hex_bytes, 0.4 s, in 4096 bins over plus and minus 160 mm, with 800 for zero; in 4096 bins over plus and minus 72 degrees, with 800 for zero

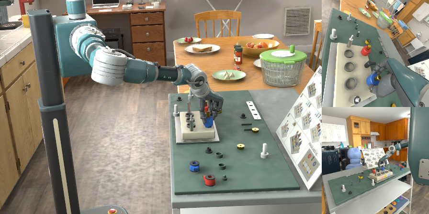R 142 660 1553, -1 100 0, 64 0 76, 28, tips 14 25 124, 24 67 125, 7 69 125, -10 42 56, -22 41 51. Base. Camera 1548, -2 36 93, 100 5 0

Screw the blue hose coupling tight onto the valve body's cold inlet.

80580F806808803B19DD67FD7C18197FB813805803811806800800800800800800800800800
